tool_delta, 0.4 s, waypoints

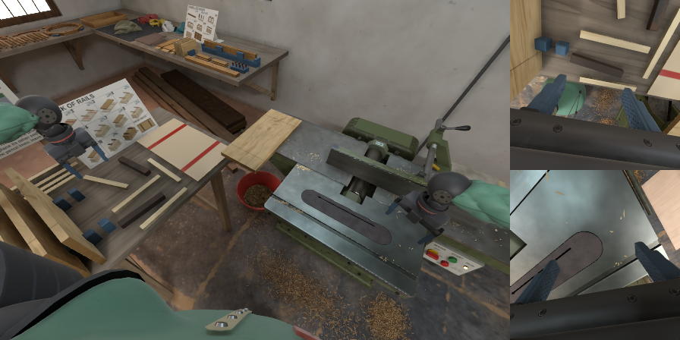R 499 647 318, 0 100 0, 49 0 -87, 110. L -548 524 471, 7 100 0, 58 -4 81, 80. Base. Head 16 49. Camera 1581, 0 76 65, 100 0 0

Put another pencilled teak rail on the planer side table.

R500501499500500500500 L510359451504506500500 B500500500 E499500
